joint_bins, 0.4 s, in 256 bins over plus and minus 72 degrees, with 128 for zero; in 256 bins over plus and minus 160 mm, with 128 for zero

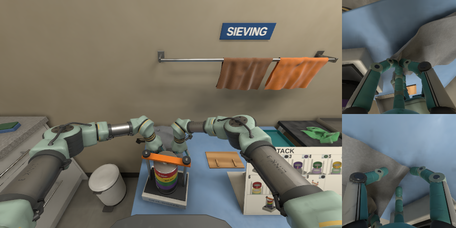R joints 83 6 -118 62 -102 73 26, 567 -44 815, -1 0 -100, -99 -16 1, 56, tips 0 -36 146, 31 18 147, -32 18 147. L joints 78 24 -99 81 -113 71 54, 559 66 856, 5 -26 -96, 96 28 -2, 0, tips 0 10 146, 5 -4 145, -5 -3 144. Torso joints 417. Base. Head 0 36. Camera 114 1 1468, 81 0 -59, 0 -100 0

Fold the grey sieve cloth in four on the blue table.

128 128 128 128 128 128 128 67 128 135 126 119 123 125 138 123 125 128 128 128 128 128 128 128 0 128 128 128 128 128 128 128 128 128 128 128 128 128 128 128
